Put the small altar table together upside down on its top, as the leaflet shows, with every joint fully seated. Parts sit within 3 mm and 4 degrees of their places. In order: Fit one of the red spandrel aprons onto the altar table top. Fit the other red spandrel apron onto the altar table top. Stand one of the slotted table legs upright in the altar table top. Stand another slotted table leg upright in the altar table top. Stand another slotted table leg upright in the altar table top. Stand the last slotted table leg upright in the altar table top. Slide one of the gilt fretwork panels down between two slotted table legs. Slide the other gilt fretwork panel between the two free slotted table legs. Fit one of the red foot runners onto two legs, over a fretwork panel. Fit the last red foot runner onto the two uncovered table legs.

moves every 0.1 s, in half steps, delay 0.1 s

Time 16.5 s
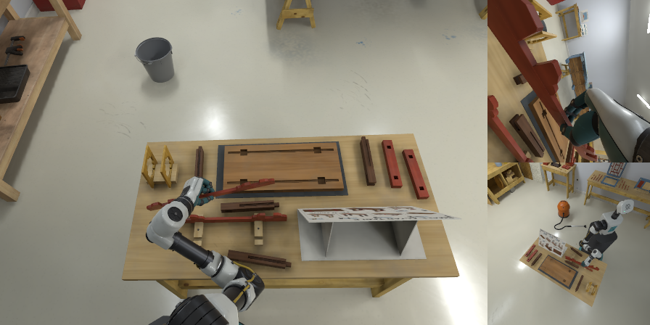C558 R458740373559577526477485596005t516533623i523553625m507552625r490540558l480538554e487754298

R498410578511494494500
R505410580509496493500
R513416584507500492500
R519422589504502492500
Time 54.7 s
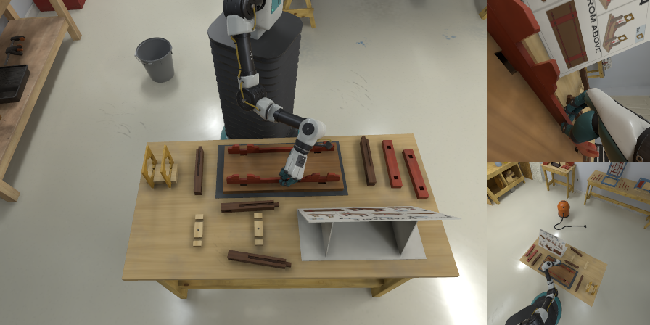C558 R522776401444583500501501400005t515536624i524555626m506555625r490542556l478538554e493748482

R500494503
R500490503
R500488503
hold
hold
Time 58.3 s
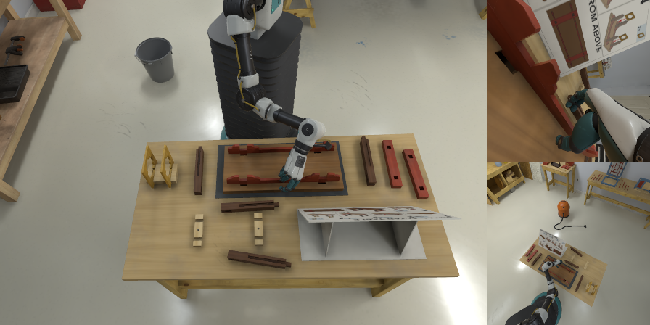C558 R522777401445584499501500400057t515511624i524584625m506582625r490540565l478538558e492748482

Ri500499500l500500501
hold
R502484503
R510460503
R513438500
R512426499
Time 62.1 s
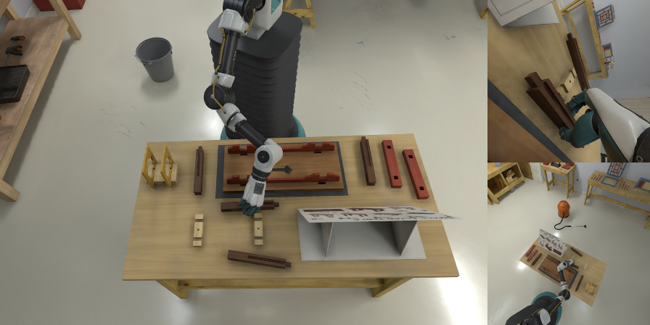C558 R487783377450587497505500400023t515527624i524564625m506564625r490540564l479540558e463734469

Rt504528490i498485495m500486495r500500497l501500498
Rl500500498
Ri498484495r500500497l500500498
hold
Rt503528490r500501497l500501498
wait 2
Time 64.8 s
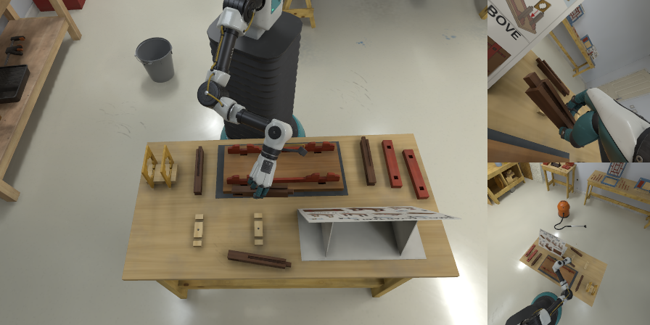C558 R501758382470595486479480404022t515527624i524564626m507564625r490541558l480538554e461729466

R546460522476524476500
R546462522477524475500
R546462522477524475500
R546462522477524475500
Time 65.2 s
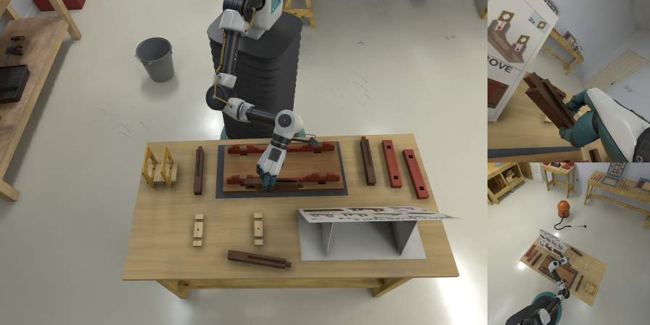C558 R511751386483595475460470414022t515527624i524564626m507564625r490541558l480538554e469735468

R546462522476526476500
R549462523476524476500
R549464523476524476500
R546464522477524475500
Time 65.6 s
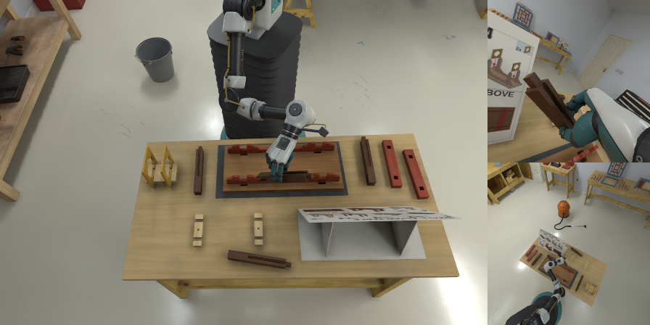C558 R521744389494592462441466427022t515527624i524564626m507564625r490541558l480538554e482741472

R546464522477526475500
R547464524477524475500
R550462524476524476500
R547464524476524476500
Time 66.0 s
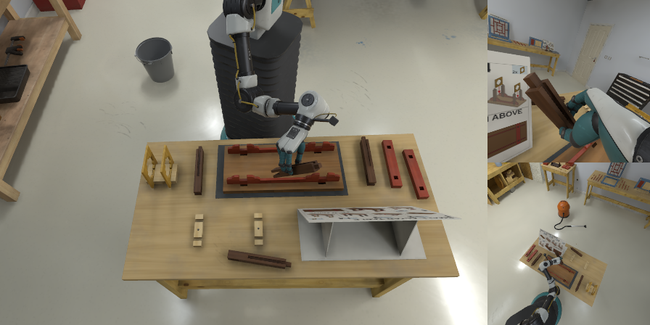C558 R530737393502585448424467444022t515527624i524564626m507564625r490541558l480538554e496744477

R547464524477526475500
R547464524477526475500
R549462523477524475500
R549464523476524476500
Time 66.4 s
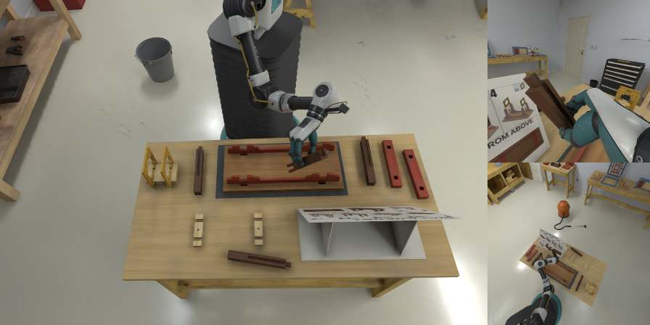C558 R540731396505576435411474463022t515527624i524564626m507564625r490541558l480538554e510744482

R549464523476524476500
R550464524476524476500
R551466523477526475500
R550484524477524475500
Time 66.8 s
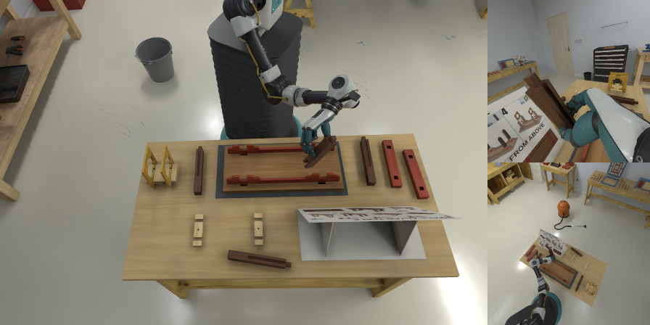C558 R548725400505565424404483479022t514527624i524564626m507564625r490541558l480538554e520741485

R549504523476524476500
R536534520481518482500
R525556516486512486500
R510570513
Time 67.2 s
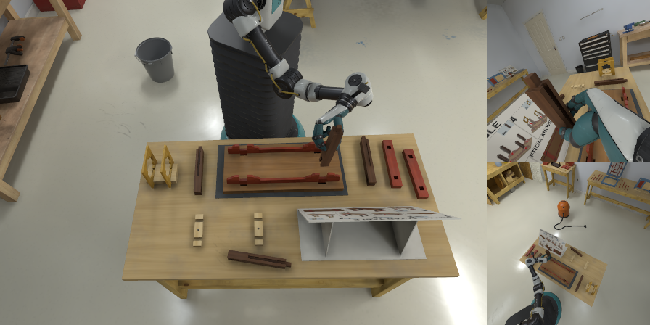C558 R558725403501552415400497496022t514527624i524564626m507564625r490541558l480538554e529738489

R501570507498502497500
R497558505
R498542504
R500520503
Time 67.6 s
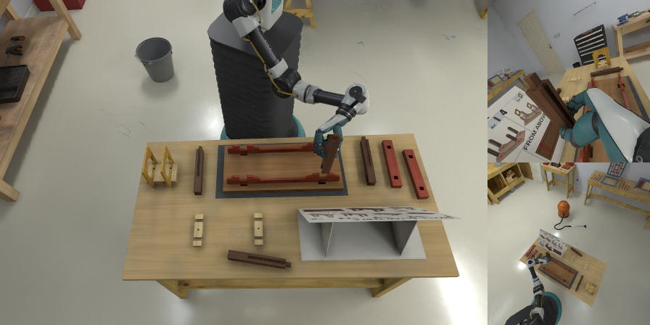C558 R559739404501550413400500499022t514527624i524564626m507564625r490541558l480538554e527742493

hold
hold
R498496504
hold
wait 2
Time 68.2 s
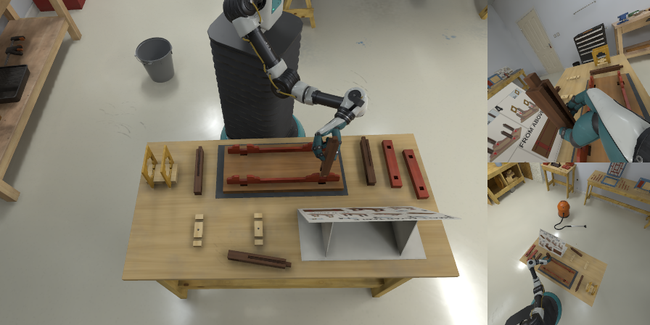C558 R559742404501550413400500499022t514527624i524564626m507564625r490541558l480538554e527743494

hold
hold
R500494503
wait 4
R500498503499502498500
R497500502500504497500
R497504502
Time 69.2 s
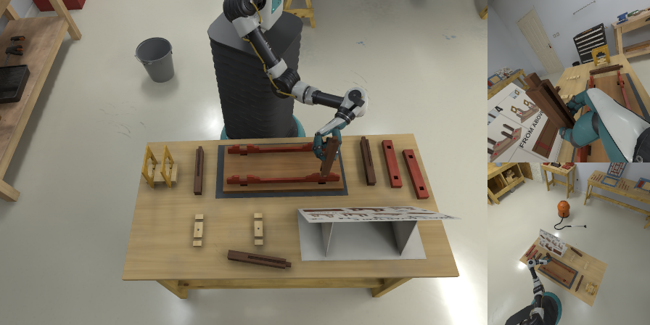C558 R559742404501550413400501500022t514527624i524564626m507564625r490541558l480538554e527743494

R498506501
R500508503
R500508503
R498508504
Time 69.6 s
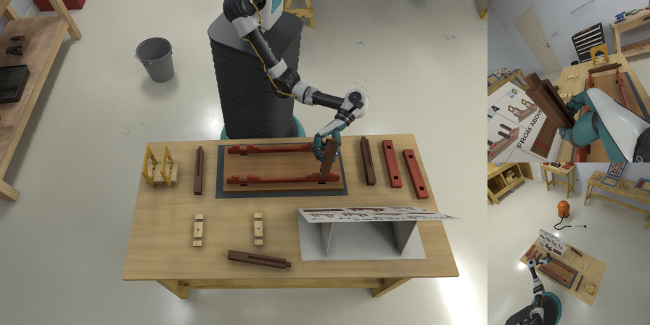C558 R559744404500550414400501501022t514527624i524564626m507564625r490541558l480538554e527742494

R500508503
R500510503
R500510503
R498508504
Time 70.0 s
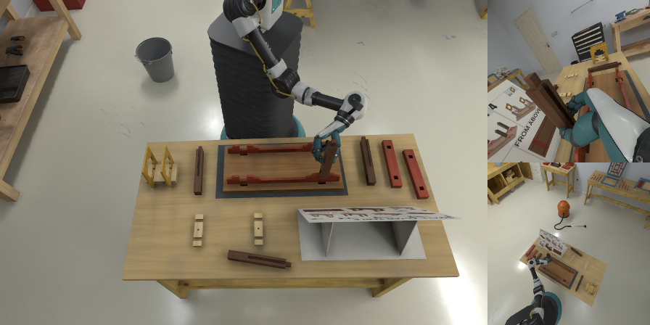C558 R559747404500550414400501501022t514527624i524564626m507564625r490541558l480538554e526743494

R500508503
R500508503
R500508503
R500508503
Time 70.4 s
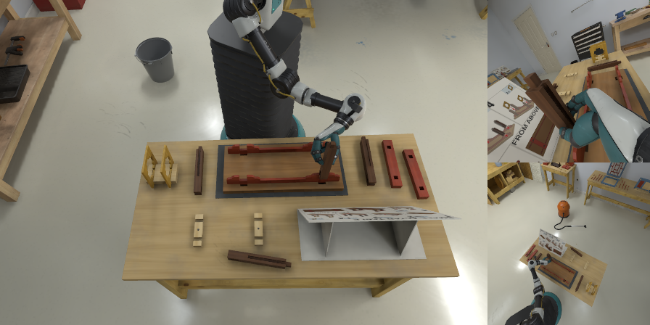C558 R559749404500550414400501501022t514527624i524564626m507564625r490541558l480538554e526744495

R500508503
hold
R498498504
hold
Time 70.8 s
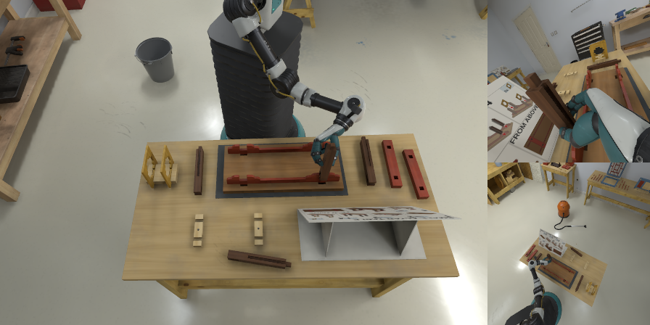C558 R559751404500550414400501501022t514527624i524564626m507564625r490541558l480538554e526744495

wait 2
R498498501
hold
R498502501
R500504503
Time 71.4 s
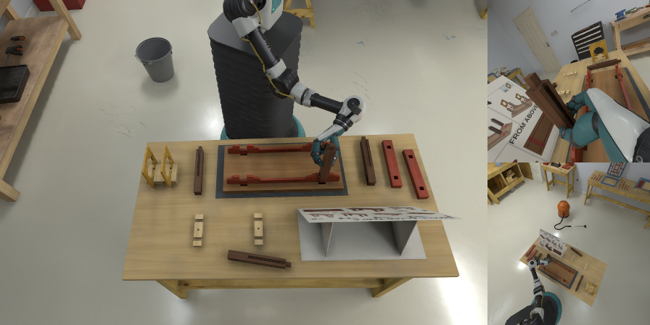C558 R559751404500550414400501501022t514527624i524564626m507564625r490541558l480538554e526744495

R500508503
R500508503
R498508504
R498508504
